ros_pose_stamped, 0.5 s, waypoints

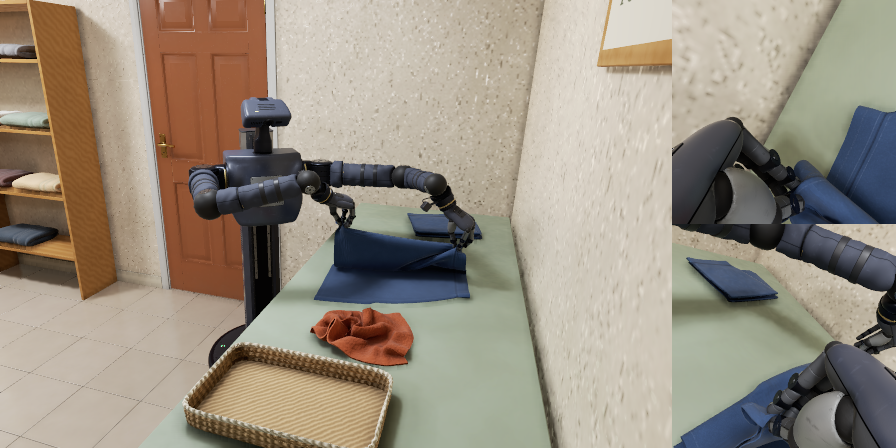R 422 198 199, -23 20 -95, -9 97 22, 0, tips 13 39 124, 21 50 125, 3 49 125, -13 47 122, -27 48 110. L 586 552 136, -19 15 -97, -82 -57 7, 2, tips 16 -34 125, 22 -51 126, 4 -51 126, -12 -47 122, -28 -49 110. Base. Camera 1787 -295 691, -89 31 -33, 32 95 2
right_pose: {position: {x: 0.4217, y: 0.1976, z: 0.1988}, orientation: {x: 0.056, y: -0.987, z: -0.106, w: 0.111}}
right_gripper: {position: 0.0000}
right_thumb: {thumb_x: 0.0131, thumb_y: 0.0386, thumb_z: 0.1243}
right_index: {index_x: 0.0208, index_y: 0.0495, index_z: 0.1254}
right_middle: {middle_x: 0.0026, middle_y: 0.0494, middle_z: 0.1254}
right_ring: {ring_x: -0.0127, ring_y: 0.0471, ring_z: 0.1218}
right_little: {little_x: -0.0272, little_y: 0.0484, little_z: 0.1096}
left_pose: {position: {x: 0.5864, y: 0.5519, z: 0.1356}, orientation: {x: -0.878, y: 0.463, z: 0.122, w: 0.022}}
left_gripper: {position: 0.0016}
left_thumb: {thumb_x: 0.0165, thumb_y: -0.0344, thumb_z: 0.1252}
left_index: {index_x: 0.0217, index_y: -0.0507, index_z: 0.1258}
left_middle: {middle_x: 0.0040, middle_y: -0.0514, middle_z: 0.1257}
left_ring: {ring_x: -0.0125, ring_y: -0.0465, ring_z: 0.1220}
left_little: {little_x: -0.0279, little_y: -0.0494, little_z: 0.1097}
base: {forward: 0.0000, left: 0.0000, turn_left: 0.000}

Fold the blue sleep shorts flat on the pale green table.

right_pose: {position: {x: 0.4838, y: 0.1598, z: 0.1381}, orientation: {x: 0.036, y: -0.983, z: -0.126, w: 0.126}}
right_thumb: {thumb_x: 0.0192, thumb_y: 0.0705, thumb_z: 0.1092}
right_index: {index_x: 0.0191, index_y: 0.0307, index_z: 0.1162}
right_middle: {middle_x: 0.0044, middle_y: 0.0408, middle_z: 0.1210}
right_ring: {ring_x: -0.0125, ring_y: 0.0474, ring_z: 0.1216}
right_little: {little_x: -0.0271, little_y: 0.0484, little_z: 0.1096}
left_pose: {position: {x: 0.6251, y: 0.5296, z: 0.0968}, orientation: {x: -0.868, y: 0.474, z: 0.143, w: 0.032}}
left_gripper: {position: 0.0000}
left_thumb: {thumb_x: 0.0190, thumb_y: -0.0698, thumb_z: 0.1087}
left_index: {index_x: 0.0188, index_y: -0.0311, index_z: 0.1169}
left_middle: {middle_x: 0.0048, middle_y: -0.0412, middle_z: 0.1203}
left_ring: {ring_x: -0.0125, ring_y: -0.0470, ring_z: 0.1220}
left_little: {little_x: -0.0278, little_y: -0.0498, little_z: 0.1097}
